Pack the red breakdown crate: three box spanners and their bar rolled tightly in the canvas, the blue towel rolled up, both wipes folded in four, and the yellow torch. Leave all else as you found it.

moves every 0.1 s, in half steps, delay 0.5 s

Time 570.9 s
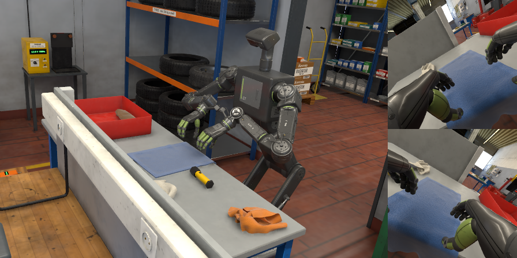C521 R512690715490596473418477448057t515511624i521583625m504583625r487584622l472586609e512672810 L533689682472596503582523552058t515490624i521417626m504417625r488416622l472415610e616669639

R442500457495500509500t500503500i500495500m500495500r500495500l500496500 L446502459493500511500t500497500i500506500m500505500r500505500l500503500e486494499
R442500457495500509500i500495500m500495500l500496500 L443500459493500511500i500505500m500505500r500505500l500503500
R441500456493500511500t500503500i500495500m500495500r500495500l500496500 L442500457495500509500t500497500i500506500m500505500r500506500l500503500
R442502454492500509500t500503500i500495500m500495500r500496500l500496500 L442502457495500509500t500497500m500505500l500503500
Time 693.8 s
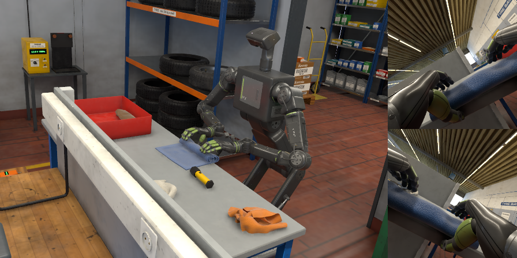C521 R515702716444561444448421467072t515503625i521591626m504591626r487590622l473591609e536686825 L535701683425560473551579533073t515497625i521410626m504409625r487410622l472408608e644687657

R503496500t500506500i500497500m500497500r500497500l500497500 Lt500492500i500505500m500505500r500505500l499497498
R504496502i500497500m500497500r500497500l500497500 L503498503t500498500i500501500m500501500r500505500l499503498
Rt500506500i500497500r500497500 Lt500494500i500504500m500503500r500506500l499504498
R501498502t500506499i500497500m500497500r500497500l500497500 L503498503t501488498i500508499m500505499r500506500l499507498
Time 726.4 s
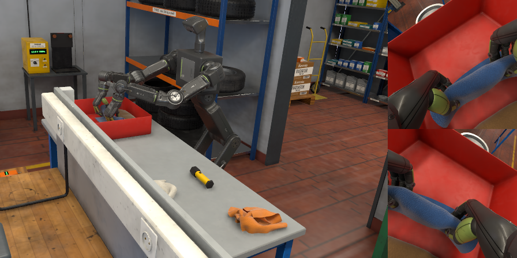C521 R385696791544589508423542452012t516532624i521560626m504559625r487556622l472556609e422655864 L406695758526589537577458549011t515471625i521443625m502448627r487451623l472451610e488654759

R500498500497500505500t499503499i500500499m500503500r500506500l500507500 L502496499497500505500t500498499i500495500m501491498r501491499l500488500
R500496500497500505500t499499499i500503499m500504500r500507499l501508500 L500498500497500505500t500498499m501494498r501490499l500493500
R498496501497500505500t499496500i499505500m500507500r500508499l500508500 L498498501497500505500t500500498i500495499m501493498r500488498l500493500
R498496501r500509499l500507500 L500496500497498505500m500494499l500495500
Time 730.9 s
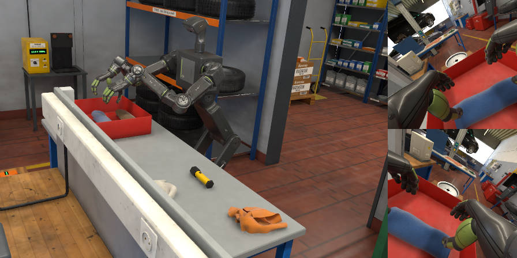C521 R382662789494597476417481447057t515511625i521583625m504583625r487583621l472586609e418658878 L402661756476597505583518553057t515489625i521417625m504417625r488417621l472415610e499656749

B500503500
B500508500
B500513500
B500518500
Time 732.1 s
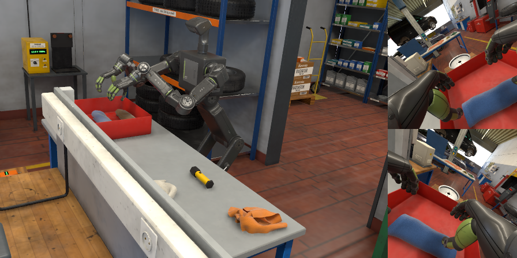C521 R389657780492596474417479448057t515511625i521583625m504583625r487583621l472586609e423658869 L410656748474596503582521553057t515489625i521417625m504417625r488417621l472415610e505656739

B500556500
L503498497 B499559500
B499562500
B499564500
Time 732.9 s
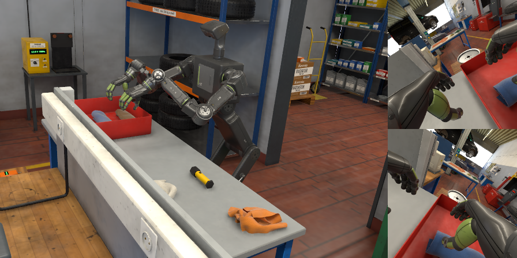C521 R411657747492596474417479448057t515511625i521583625m504583625r487583621l472586609e447658833 L432656715474596503582521553057t515489625i521417625m504417625r488417621l472415610e529656703

B499569500
B500569500
B500567500
B499565500
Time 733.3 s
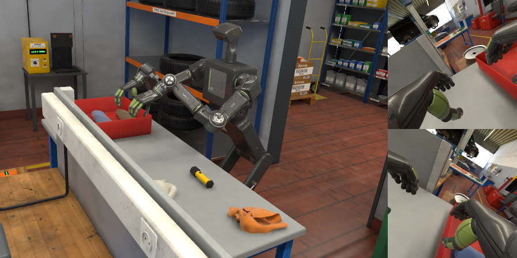C521 R429657720492596474417479448057t515511625i521583625m504583625r487583621l472586609e463658809 L450656688474596503582521553057t515489625i521417625m504417625r488417621l472415610e545656679

B499564500
B499563500
B499560500
B499557500
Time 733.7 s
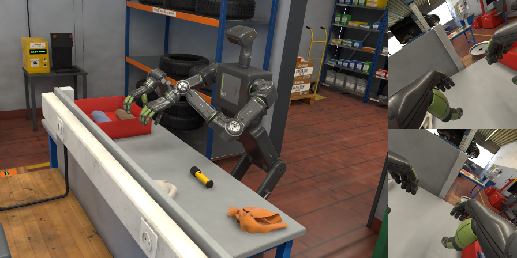C521 R446657695492596474417479448057t515511625i521583625m504583625r487583621l472586609e479658784 L466656663474596503582521553057t515489625i521417625m504417625r488417621l472415610e561656654

B500554500
B500551500
B499547500
B499543500
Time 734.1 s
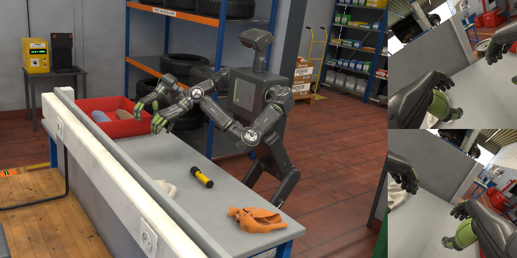C521 R461657671492596474417479448057t515511625i521583625m504583625r487583621l472586609e495658760 L482656639474596504582521553057t515489625i521417625m504417625r488417621l472415610e577656630

B500539500
B500534500
B499529500
B499524500
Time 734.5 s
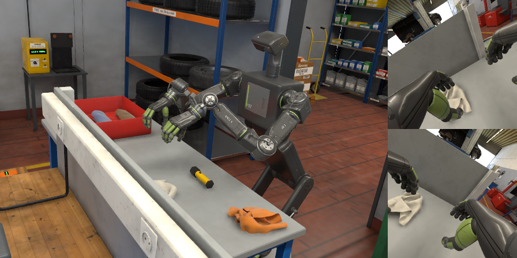C521 R474657651492596474417479448057t515511625i521583625m504583625r487583621l472586609e508658740 L495656618474596504582521553057t515489625i521417625m504417625r488417621l472415610e590656610

B500519500
B500513500
B500508500
hold
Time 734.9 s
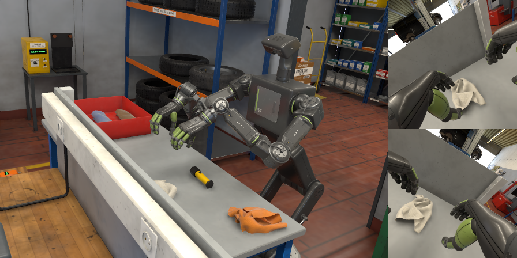C521 R484657636492596474417479448057t515511625i521583625m504583625r487583621l472586609e517658726 L505656604473596504582521553057t515489625i521417625m504417625r488417621l472415610e600656595

hold
hold
hold
hold
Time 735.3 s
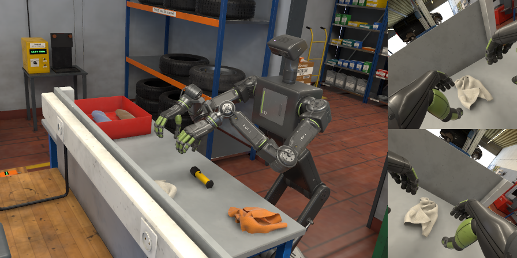C521 R489657629492596474417479448057t515511625i521583625m504583625r487583621l472586609e522658719 L510656597473596504582521553057t515489625i521417625m504417625r488417621l472415610e604656588

hold
R513524481497496513500t500503500i500498500m500499500r500499500l500498500 L522502482498508504500t500499500i500501500m500501500r500501500l500501500
R522552461496494524500t501507500i500496500m500498500r500497500l500497500 L542508466498514507500m500501500r500502500l500502500
R529564453496492527500t500503500i500498500m500499500 L553510457496516508500t501495500i500503500
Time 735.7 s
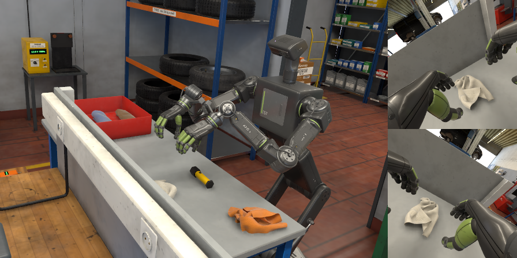C521 R489657629492596474417479448057t515511625i521583625m504583625r487583621l472586609e523658718 L510656596474596504582521553057t515489625i521417625m504417625r488417621l472415610e605656587

R529562453494490528500t500508499i500495500m500497500r500497500l500497500 L551510458496516508500t500497500m500502500r500502500l500502500
R526562456494492528500t500502500i500499500m500499500 L547510459496518508500t500494500i500503500r500502500
R521562460495492525500t500506499i500496500m500497500r500498500 L542512463496518508500t500501500i499500500m499500500
R518560462494492521500t500497500i501500500 L538516464499518508500t500501500i500501500m500501500
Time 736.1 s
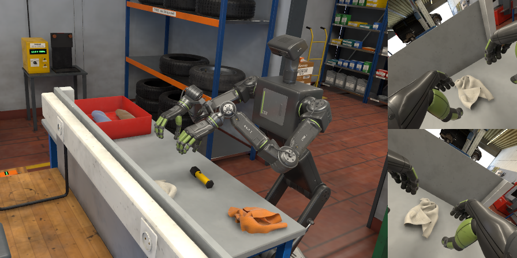C521 R490659627489596473419476447056t515511625i521582625m504583625r487583621l472586609e523659718 L511657595473596503583522551057t515489625i521417625m504418625r488417621l472415610e607656586

R511558466492494519500t500498500i500499500m500498500r500498500l500499500 L533518468499518508500t500501500
R508556468491496515500i500501500e525524490 L527518470498520510500
R503554472492498512500i499500500m500499500l500498500 L523518474498520510500
R499548473492498509500m500499500 L519520476498516510500
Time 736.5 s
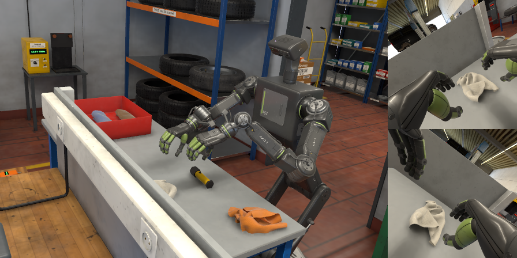C521 R495673617472591469429459443046t515518624i521578625m504580625r487580621l472582609e530669717 L522659586468594504588528539051t515485625i521420625m504419625r488419621l472418610e623661579

R494542477492498506500 L515516480498514510500
R491532479494498505500 L511512486498512507500
R487524484497498505500i501500500 L508508491498510504500
R484512487497498503500 L505504496500506503500
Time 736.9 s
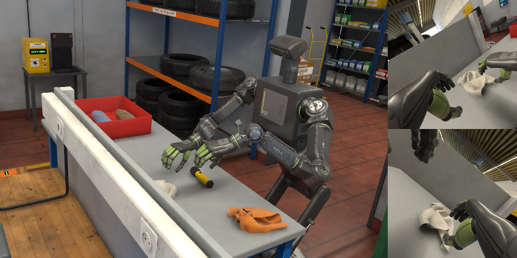C521 R497686608461584463438446442046t515517624i521577625m504578625r487578622l472581609e536675715 L529663578462592508590535526050t515486625i521421625m504420625r488420621l472418610e636662576

R478504489 L503500500
R478498489498500501500
R478498489 L501498504
R478498492
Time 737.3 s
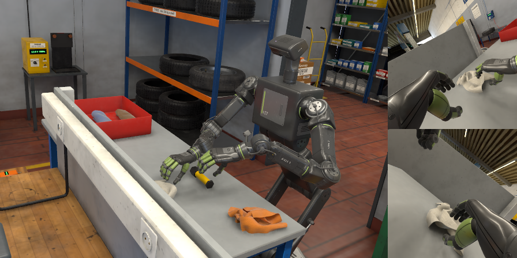C521 R496696602457580458443440444045t515517624i520577625m504577625r487578622l472579609e541679712 L532667573457590511590541515050t515486625i521421625m504420625r488420621l472418610e644663575

R479498494
R481498495
R480496498
R482494500
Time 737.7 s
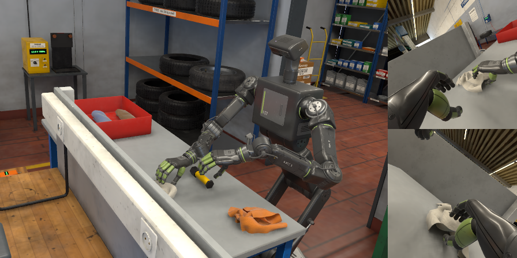C521 R492698599456579457444439444045t515517624i521577625m504577625r487578622l472579609e541678708 L533668572456589512590542512050t515486625i521421625m504420625r488420621l472418610e645663575

R484494500
R484494500
R484494500
hold
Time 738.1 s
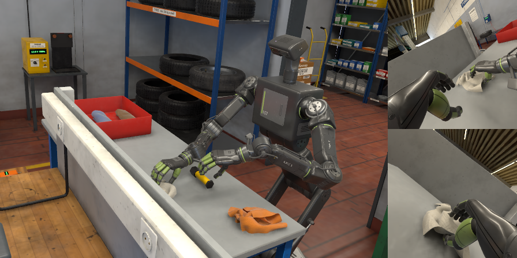C521 R486699596456579457444438444045t515517624i521577625m504577625r487578622l472579609e541675705 L533668572456589512590542512050t515486625i521421625m504420625r488420621l472418610e645663575

R497496503
R500498503
hold
hold
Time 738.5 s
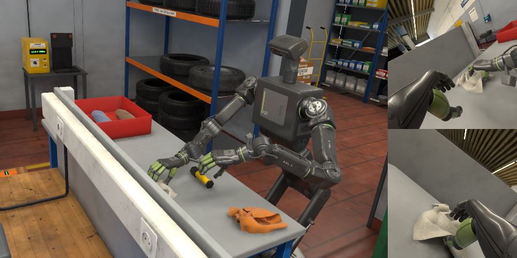C521 R482698596456579457444438445045t515517624i521577625m504577625r487578622l472579609e539673703 L533668573456589512590542512050t515486625i521421625m504420625r488420621l472418610e645663575

hold
R501498504
L501496504
hold
R501496504
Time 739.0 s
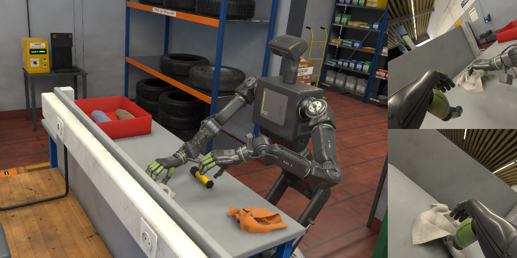C521 R481698595456579457444438445045t515517624i521577625m504577625r487578622l472579609e539672703 L533668573456589512590542512050t515486625i521421625m504420625r488420621l472418610e645663575

L500498503
hold
Rt500501500i500499500r500495500l500495500
R501498504t500507499i500496499m500498499r500494500l500494500
R504500505t500505500i500495500m500495500r500495500l500496500
R505500506t500505500i500497500m500498500r500497500l500498500
R505500506t501512498i499494499m500496499r500497500l500498500
R502500506t500501500i500499500m500499500r500496500l500496500
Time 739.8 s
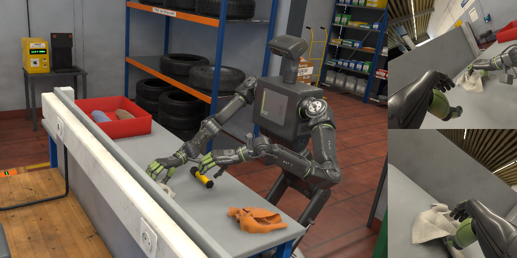C521 R481698596456579457444438445045t515517624i521577625m504577625r487578622l472579609e539673703 L533668573456589512590542512050t515486625i521421625m504420625r488420621l472418610e645663575

R502500506t500507499i500495500m500497500r500496500
R503498507t499499501m500497501l500497500
R503498507t499501501m500496500r500496500l501496500e495496504
R505500506t500501501i500496500m500495500e494496502
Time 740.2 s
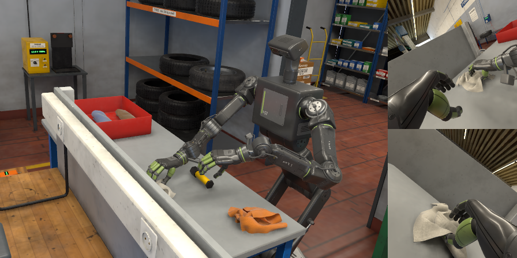C521 R481698596456579457444438445036t515522624i521573625m504574625r487572622l472574609e539673704 L533668573456589512590542512050t515486625i521421625m504420625r488420621l472418610e645663575

R504500505t500503500i500496500m500495500r500495500l500495500e498500501
R504500505t500504500i500496500m500495500r500497500
R504498505t500504500i500496500m500495500r500495500l500495500
R505500506t500504500i500496500m500495500r500497500
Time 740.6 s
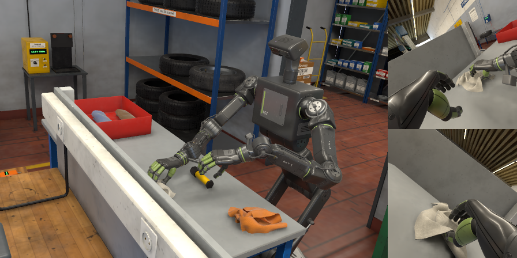C521 R482699597456579457444438445027t515528623i521568625m504571625r487568622l472570609e539674705 L533668573456589512590542512050t515486625i521421625m504420625r488420621l472418610e645663575

R503500507t500504500i500496500m500495500r500495500l500495500
R503500507t500504500i500496500m500495500
R504500505t500503499i500499500m500499500r500496500l500496500
R504500505t501512496i500494498m500497499r500496500l500496500
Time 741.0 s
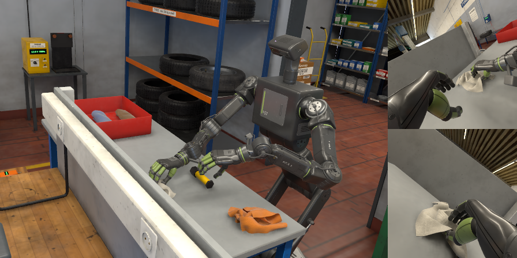C521 R483699598456579457444438445021t515529624i521565625m504566625r487564622l472566609e539674706 L533668573456589512590542512050t515486625i521421625m504420625r488420621l472418610e645663575

R504500505t500504500i500496500m500495500r500495500l500495500
R502500506t500501501r500495500l500495500
R501498504t499498502i500498501m500496500r500495500l500495500
Rt500502501i500496500m500495500r500495500l500494500
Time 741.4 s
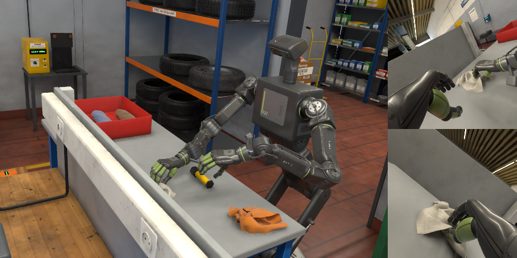C521 R483700598456579457444438445010t515534624i521559625m504559625r487558622l472560609e539675707 L533668573456589512590542512050t515486625i521421625m504420625r488420621l472418610e645663575

R501492504t500504500i500495500m500495500r500495500
R501478507503500497500t500505500i500495500m500495500
R500464513505500493500t500507500i500493499m500495500
R500458516506500492500t500507499i499495499m500498499
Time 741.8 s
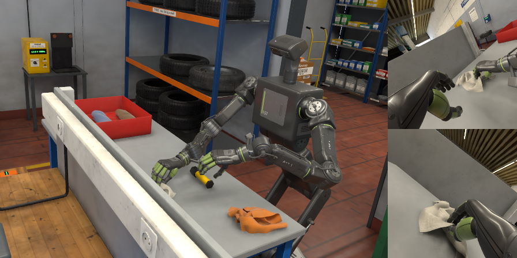C521 R484700599456579457444438445000t516541623i521556625m504556625r487554622l472556609e539675707 L533668573456589512590542512050t515486625i521421625m504420625r488420621l472418610e645663575

R500458516506500492500t501518493i499490496m501494497
R501458514506500495500t503531488i498483493m501490495
R501460514506500495500t504536484i498480491m501488494
R501460514506500492500i498480491
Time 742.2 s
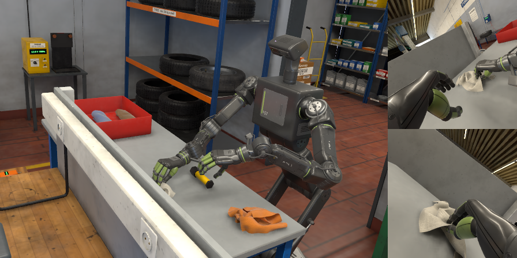C521 R484699599457580458444439444000t515539625i521553626m504551626r487547622l472549609e538675708 L533668573456589512590542512050t515486625i521421625m504420625r488420621l472418610e645663575

R500462513505500493500
R500476510503500497500m503490495
R499490506502500499500e492488499
hold
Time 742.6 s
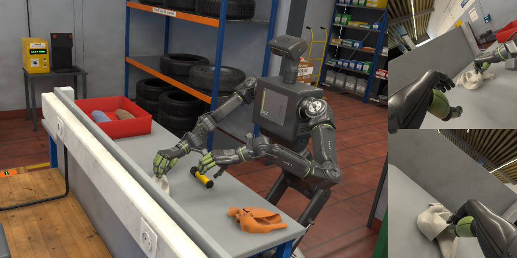C521 R484690602461584462441445441000t515540626i521552626m504550626r487547622l472549609e533670710 L533668573456589512590542512050t515486625i521421625m504420625r488420621l472418610e645663575

hold
hold
hold
hold
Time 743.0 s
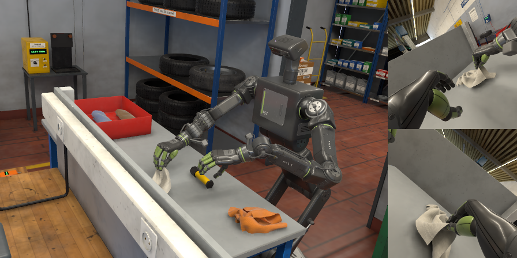C521 R484683605464586465439450439000t516543625i522552626m502548626r487546622l472549609e530666711 L533668573456589512590542512050t515486625i521421625m504420625r488420621l472418610e645663575

hold
hold
hold
hold
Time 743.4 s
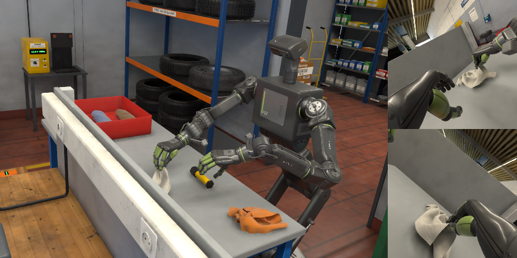C521 R484684605464587465438450439000t516543625i522552626m502548626r487546622l472549609e529665711 L533668573456589512590542512050t515486625i521421625m504420625r488420621l472418610e645663575

R504468512495500504500 L501494507
R506438521492500506500 L503492510
R507426525492500509500 L503490513
R509426524492500509500 L503492510
R509430524491500508500 L503492510
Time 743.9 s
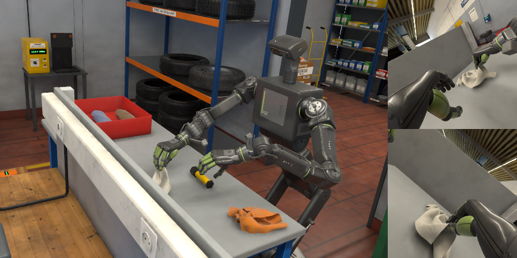C521 R484684605464587465438450439000t516543625i522552626m502548626r487546622l472549609e529666711 L533668573456589512590542512050t515486625i521421625m504420625r488420621l472418610e645663575

R506430523491500508500e484482518 L503490510
R506432523492500509500 L503490513
R507434525492500509500 L505490516498502501500
R507434528491500508500 L507490518500502503500
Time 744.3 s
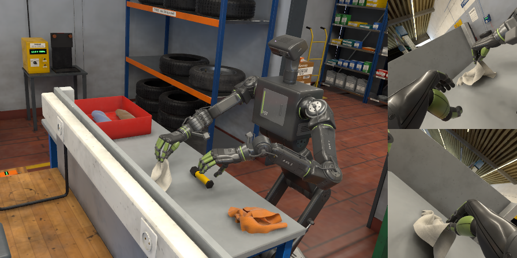C521 R485673607461584461441445441000t516543625i522552626m502547626r487546622l472549609e528665715 L533667574456589512590542512050t515486625i521421625m504420625r488420621l472418610e645663575

R508436529491498508500 L510486518500502503500
R508440529492498509500 L511486520500504503500
R507442528494498508500 L511488520500504503500
R506440529492498506500e486480521 L511488520500504503500
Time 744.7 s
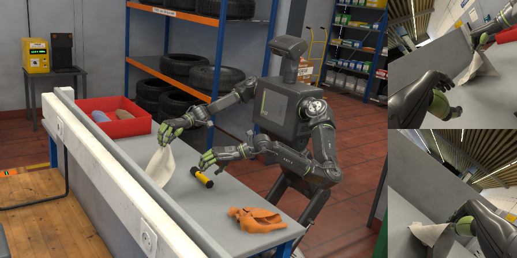C521 R487658612456578456444438445000t516543625i522552626m502547626r487546622l472549609e525662719 L533666576456589512590542512050t515486625i521421625m504420625r488420621l472418610e645663575

R507440531491498508500 L510486522499504506500
R508440529491498508500 L510486522499504506500
R508442529492498506500 L510488522500504503500
R506440529491498508500 L512488521500504503500
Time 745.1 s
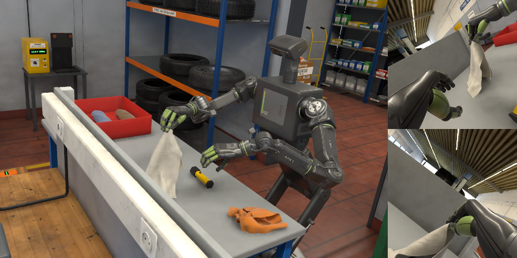C521 R488644617451572451449431449000t516543625i522552626m502547626r487546622l472549609e523660723 L535663579455588513589544510050t515486625i521421625m504420625r488420621l472418610e647663575

R506442529492496509500 L512486521500504503500
R508440529492496509500 L512486521500504503500
R507444528492498506500e490478516 L511488520500502503500
R504464517495500504500 L506492513500502503500
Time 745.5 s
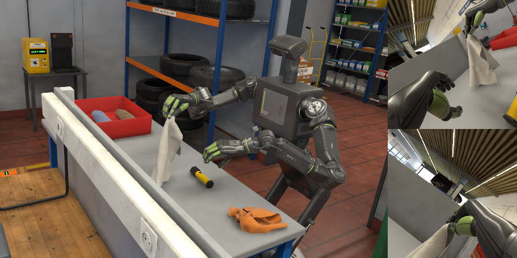C521 R489632623448566446454425452000t516543625i522552626m502547626r487546622l472549609e520656727 L537661584452587514588547507050t515486625i521421625m504420625r488420621l472418610e649663575

L502496506
R501498502
hold
hold
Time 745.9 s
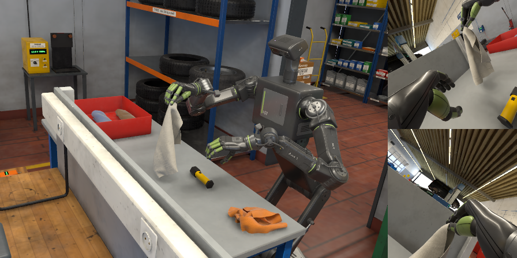C521 R490620628446561442459420455000t516543625i522552626m502547626r487546622l472549609e518652731 L539659587451586515587549505050t515486625i521421625m504420625r488420621l472418610e651663575

hold
R503498503
hold
hold
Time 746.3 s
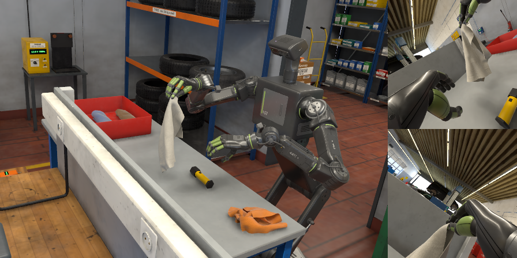C521 R491614630445558440461418457000t516543625i522552626m502547626r487546622l472549609e517650732 L540658589450585515587550504050t515486625i521421625m504420625r488420621l472418610e652663575

hold
hold
hold
hold
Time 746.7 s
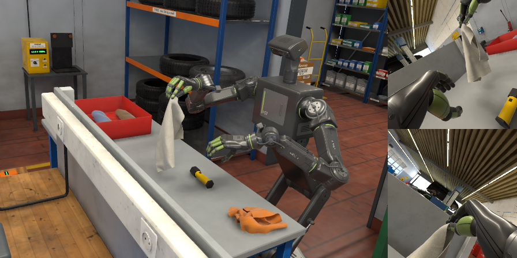C521 R491614630445558440461418457000t516543625i522552626m502547626r487546622l472549609e517650732 L540658589450585515587550504050t515486625i521421625m504420625r488420621l472418610e652663575

hold
hold
hold
hold
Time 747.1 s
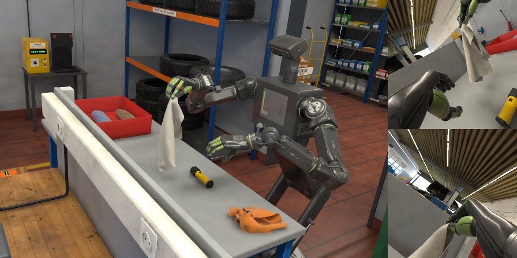C521 R491614630445558440461418457000t516543625i522552626m502547626r487546622l472549609e517650732 L540658589450585515587550504050t515486625i521421625m504420625r488420621l472418610e652663575

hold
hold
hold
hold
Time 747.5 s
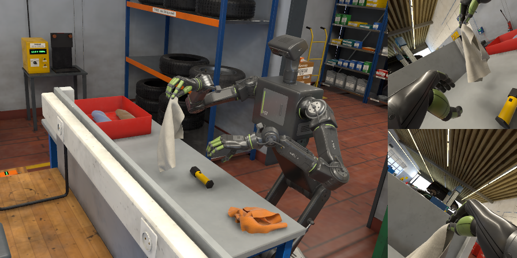C521 R491614630445558440461418457000t516543625i522552626m502547626r487546622l472549609e517650732 L540658589450585515587550504050t515486625i521421625m504420625r488420621l472418610e652663575

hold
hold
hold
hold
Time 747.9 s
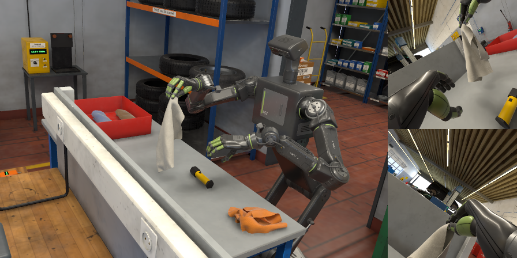C521 R491614630445558440461418457000t516543625i522552626m502547626r487546622l472549609e517650732 L540658589450585515587550504050t515486625i521421625m504420625r488420621l472418610e652663575

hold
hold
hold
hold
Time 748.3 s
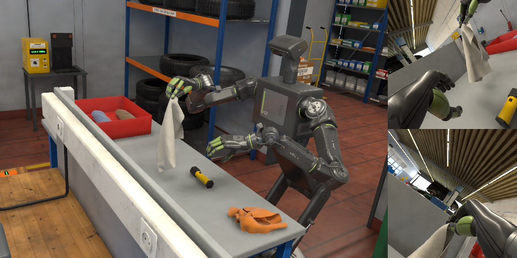C521 R491614630445558440461418457000t516543625i522552626m502547626r487546622l472549609e517650732 L540658589450585515587550504050t515486625i521421625m504420625r488420621l472418610e652663575

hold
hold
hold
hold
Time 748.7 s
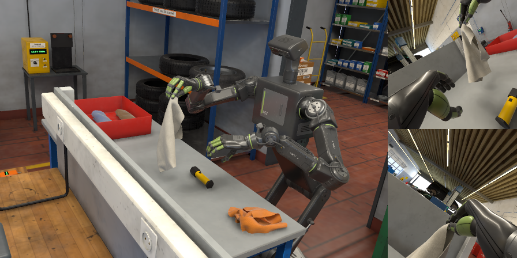C521 R491614630445558440461418457000t516543625i522552626m502547626r487546622l472549609e517650732 L540658589450585515587550504050t515486625i521421625m504420625r488420621l472418610e652663575

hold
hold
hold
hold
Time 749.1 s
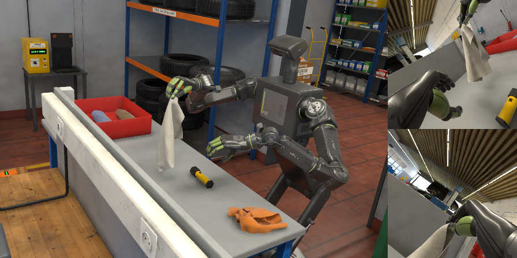C521 R491614630445558440461418457000t516543625i522552626m502547626r487546622l472549609e517650732 L540658589450585515587550504050t515486625i521421625m504420625r488420621l472418610e652663575

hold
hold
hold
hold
